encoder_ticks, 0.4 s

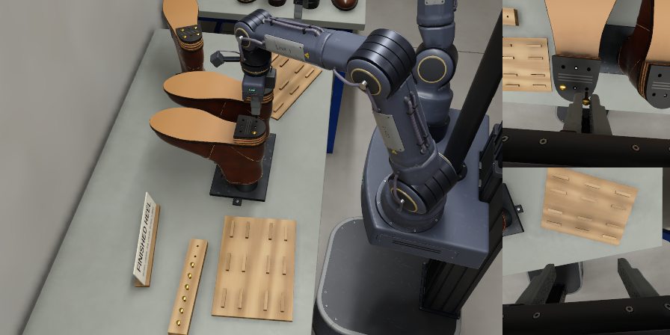R joints 7 13 2 90 -21 75 0, 441 -323 292, 0 1 -100, 1 -100 -1, 82. L joints -31 28 -8 86 -15 75 36, 462 80 290, 0 0 -100, 12 -99 0, 9. Torso joints 478. Base. Camera 211 971 1189, 18 -61 -77, -96 -27 -1
2130,2198,2071,3077,1811,2904,2042,82,1696,2370,1959,3029,1877,2898,2458,9,478,0,0,2048

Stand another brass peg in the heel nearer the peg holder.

2130,2198,2071,3077,1812,2904,2042,82,1700,2373,1959,3036,1877,2885,2458,0,478,0,0,2048
